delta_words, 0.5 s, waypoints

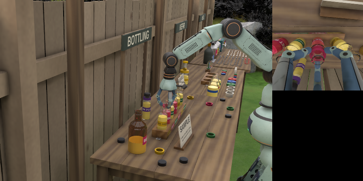R 196 593 1676, 0 100 0, -76 0 -64, 41, tips 0 -28 146, 24 15 146, -25 14 146. Base. Camera 743, 1 30 96, 100 -4 0

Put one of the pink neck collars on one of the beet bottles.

R right 0 open 8t500495500i504502500m496502500 B500500500
